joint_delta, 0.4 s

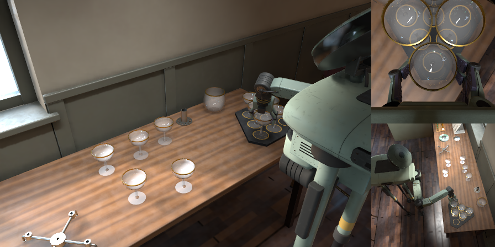R joints 90 95 -85 115 -107 90 85, 649 -326 110, 20 -35 -91, -87 -50 0, 87. Torso joints 605. Base. Camera -139 703 900, 68 -50 -55, -60 -80 -1

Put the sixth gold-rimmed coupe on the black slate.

R500499499500499499500515 B500500500
